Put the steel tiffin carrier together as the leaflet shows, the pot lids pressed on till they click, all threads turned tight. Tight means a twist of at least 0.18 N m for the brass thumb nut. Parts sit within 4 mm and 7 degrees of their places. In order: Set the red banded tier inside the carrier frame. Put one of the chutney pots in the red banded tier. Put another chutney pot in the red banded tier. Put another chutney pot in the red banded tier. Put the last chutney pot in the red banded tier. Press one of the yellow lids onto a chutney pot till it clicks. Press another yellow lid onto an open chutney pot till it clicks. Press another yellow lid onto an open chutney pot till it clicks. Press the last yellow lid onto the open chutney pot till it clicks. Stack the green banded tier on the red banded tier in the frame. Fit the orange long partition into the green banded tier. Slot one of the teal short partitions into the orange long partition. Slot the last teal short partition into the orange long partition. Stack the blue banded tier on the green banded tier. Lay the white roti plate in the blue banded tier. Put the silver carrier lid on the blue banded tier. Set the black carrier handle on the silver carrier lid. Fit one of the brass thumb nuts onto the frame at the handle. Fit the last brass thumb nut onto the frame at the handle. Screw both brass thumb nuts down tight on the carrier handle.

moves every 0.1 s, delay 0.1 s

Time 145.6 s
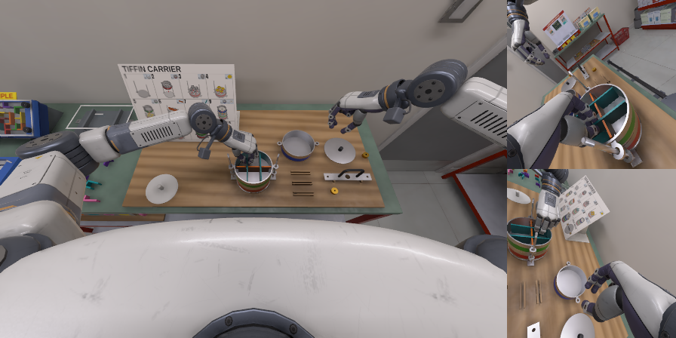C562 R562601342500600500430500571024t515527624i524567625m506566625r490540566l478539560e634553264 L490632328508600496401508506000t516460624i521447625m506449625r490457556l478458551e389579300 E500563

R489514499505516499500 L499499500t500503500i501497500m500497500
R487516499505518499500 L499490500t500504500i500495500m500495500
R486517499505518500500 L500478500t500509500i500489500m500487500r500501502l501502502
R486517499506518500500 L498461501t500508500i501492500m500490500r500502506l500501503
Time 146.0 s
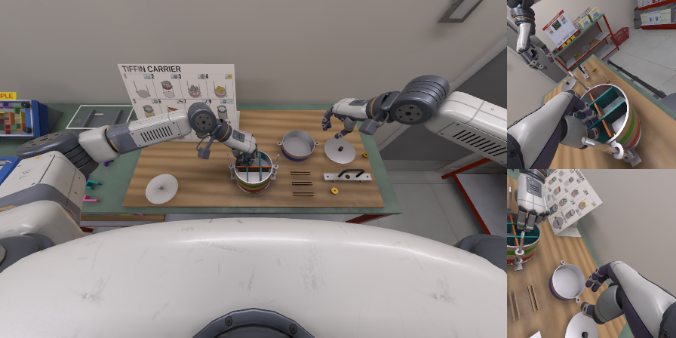C562 R559606342502600505443496582028t515525624i524568625m506568625r490540566l478539560e634555265 L489631328508600496401508506004t516464624i522443625m506445625r490457556l478458551e388579300 E500563

R487517499507519500500 L494451501500498500500t499505500i501496500r500501504l501502505
R487518499507519501500 L484447503500494501500l500501503
R487518499506519501500e490519517 L474452505500489501500r500500502l501502503
R487518499506519501500 L462461507499485502500l501501503
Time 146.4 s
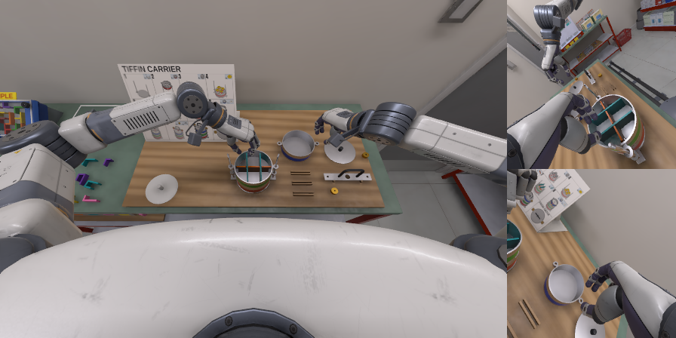C562 R553614342503599514468488594028t515525624i524568625m506568625r490540566l478539560e630563270 L486611329508600497400508501020t515471624i523436625m506435625r490459561l478460556e382569299 E500563

R486518499507519501500 L453470509499481502500r500500502
R486519499507519502500 L448479509499480503500r500500502e465476466
R486519499507518502500 L447486510500479503500r500500502l500500501
R487519499507518502500 L448492510500479503500
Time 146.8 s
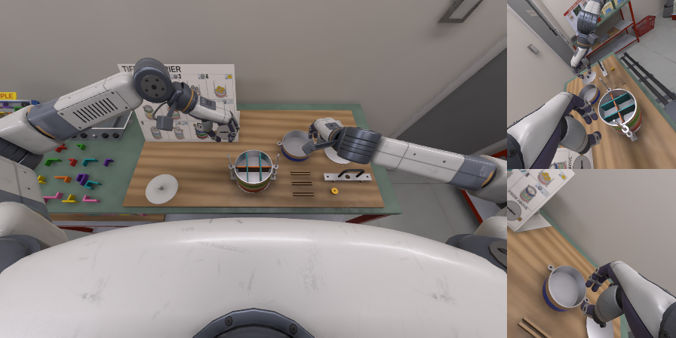C562 R548621342505598521493479598028t515525624i524569625m506568625r490540566l478539560e624574277 L468600332506600498403505477021t515471624i523436625m506435625r490459564l479461558e370560287 E500563

R487521499507518503500 L448496510500479502500r500501501
R487521500507519503500 L447499510500479502500r500501501
R487522499506518503500 L448501510500479502500
R487523499506517503500 L448504510500479503500r500500501
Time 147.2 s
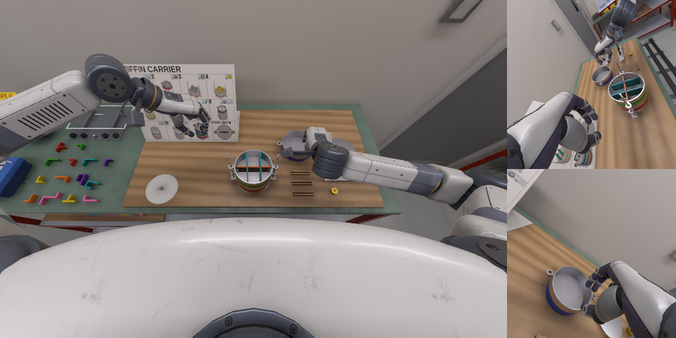C562 R543629342507596529518471594028t515525624i524569625m506568625r490540566l478539560e614587282 L448599336503600499413502450021t515471624i523436625m506435625r490460565l479461559e361556272 E500563

R488524499506516504500e473529506 L451505510501480502500
R490522499505513503500e478523504 L461505508501484502500
R494518500504508502500e485515502 L472504505501489501500
R497511500502504501500 L486503503500494501500
